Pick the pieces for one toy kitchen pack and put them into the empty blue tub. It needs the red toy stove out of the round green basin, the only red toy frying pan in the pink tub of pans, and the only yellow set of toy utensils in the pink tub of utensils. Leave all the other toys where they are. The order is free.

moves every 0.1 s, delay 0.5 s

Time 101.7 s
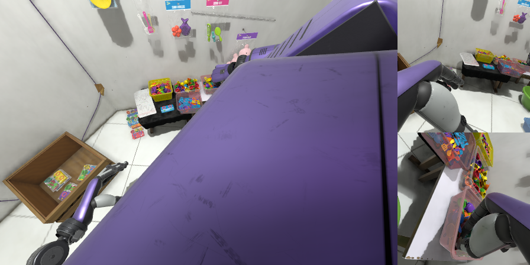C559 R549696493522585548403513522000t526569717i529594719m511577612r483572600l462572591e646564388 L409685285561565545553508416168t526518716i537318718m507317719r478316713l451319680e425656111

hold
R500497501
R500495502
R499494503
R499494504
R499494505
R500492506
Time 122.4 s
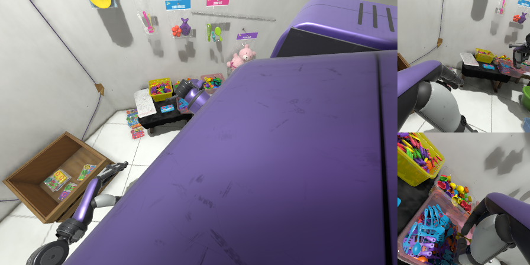C559 R495691444527595514498486599000t529562695i531599698m511577617r483572605l462571595e571663333 L409685285561565545553508416168t526518716i537318718m507317719r478316713l451319680e425656111

hold
hold
hold
hold
R506500488501496501500
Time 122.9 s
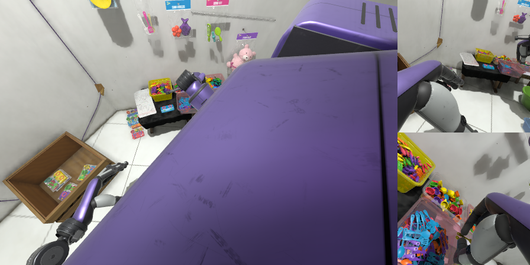C559 R497680445527595514498486599000t529562695i531599698m511577617r483572605l462571595e570662336 L409685285561565545553508416168t526518716i537318718m507317719r478316713l451319680e425656111

R512502476503491502500
R516503468505488503500e538506456
R517504465504488503500e532507441
R518504465504488503500e538501446
R518505466504488503500
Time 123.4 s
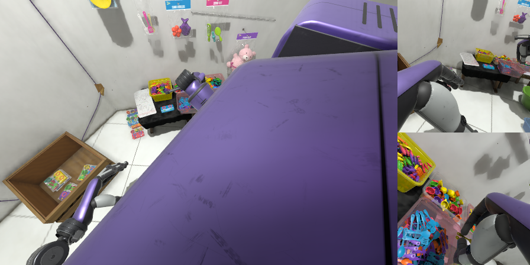C559 R497680444527595514497486599000t529562695i531599698m511577617r483572605l462571595e572662334 L409685285561565545553508416168t526518716i537318718m507317719r478316713l451319680e425655111

R519506467504488503500
R518506467504488503500
R517507468503489503500
R517508468502489502500
R517509468501488502500
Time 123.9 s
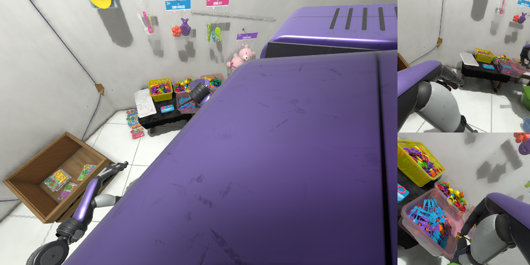C559 R504682427518595527475478594000t529562695i531599698m511577617r483572605l462571595e597662308 L409685285561565544553508416168t526518716i537318718m507317719r478316713l451319680e425656111

R517509468501487503500e540471465
R517510469502487503500e537469464
R518512469502487502500e542463476
R518514467501486502500e541459482
R519516466501485502500e540457485
